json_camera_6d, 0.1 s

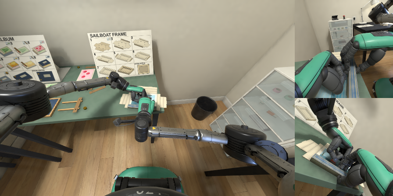R -17 46 561, 5 17 98, 9 -98 16, 19, tips 14 25 126, 21 56 124, 4 60 125, -13 62 121, -28 58 109. L -24 36 584, 34 89 31, -94 34 3, 0, tips 21 -44 80, 17 -47 124, 6 -44 74, -10 -40 66, -23 -39 59. Base. Head 1 41. Camera 490, 0 -63 -77
{"right": {"position": [-0.017, 0.046, 0.561], "rotation": [-0.995, -0.081, 0.061, 0.090, -0.982, 0.164], "gripper": 0.019, "thumb": [0.014, 0.025, 0.126], "index": [0.021, 0.056, 0.124], "middle": [0.004, 0.060, 0.125], "ring": [-0.013, 0.062, 0.121], "little": [-0.028, 0.058, 0.109]}, "left": {"position": [-0.024, 0.036, 0.584], "rotation": [0.080, 0.300, -0.951, -0.938, 0.345, 0.030], "gripper": 0.000, "thumb": [0.021, -0.044, 0.080], "index": [0.017, -0.047, 0.124], "middle": [0.006, -0.044, 0.074], "ring": [-0.010, -0.040, 0.066], "little": [-0.023, -0.039, 0.059]}, "base": [0.000, 0.000, 0.000], "head": [0.013, 0.716]}

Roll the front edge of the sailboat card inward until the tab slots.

{"right": {"position": [-0.016, 0.041, 0.560], "rotation": [-0.995, -0.082, 0.059, 0.085, -0.995, 0.060], "gripper": 0.005, "thumb": [0.015, 0.033, 0.124], "index": [0.021, 0.063, 0.125], "middle": [0.004, 0.060, 0.125], "ring": [-0.012, 0.062, 0.121], "little": [-0.028, 0.058, 0.109]}, "left": {"position": [-0.024, 0.042, 0.585], "rotation": [0.075, 0.298, -0.952, -0.941, 0.338, 0.032], "gripper": 0.000, "thumb": [0.021, -0.045, 0.080], "index": [0.018, -0.042, 0.123], "middle": [0.006, -0.044, 0.075], "ring": [-0.010, -0.040, 0.066], "little": [-0.023, -0.039, 0.059]}, "base": [0.000, 0.000, 0.000], "head": [0.015, 0.716]}
